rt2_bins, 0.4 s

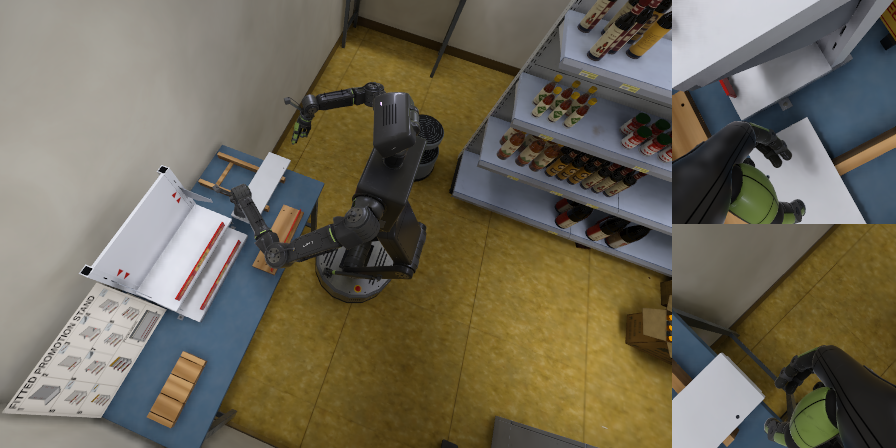R 506 -227 155, 8 70 -71, 27 -70 -66, 35, tips 15 22 124, 23 72 126, 6 73 125, -10 41 66, -22 39 60. L 571 167 127, 21 -66 -72, 0 -74 67, 46, tips 15 -16 125, 24 -78 126, 6 -77 126, -10 -40 66, -22 -40 59. Base. Camera 38 647 1394, 8 -40 -91, -93 -37 8

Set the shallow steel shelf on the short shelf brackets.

0 149 139 88 158 135 84 161 128 128 128 128 128 128 128 128 128 128 128 128 128 128 128 115 125 113 116 123 132 132 128 128 128 128 128 128 128 128 128 128 128 128 128 128 128 128 128 128
